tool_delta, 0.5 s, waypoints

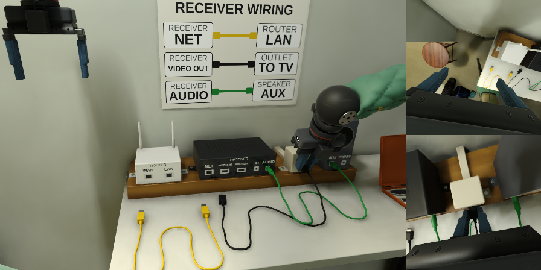R 279 340 672, -7 91 42, 99 0 16, 19. L -303 84 570, 0 100 0, 97 0 23, 110. Camera 1213, 0 36 93, 100 -1 0

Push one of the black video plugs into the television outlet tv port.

R500500500500500500516 L498500500500500500500
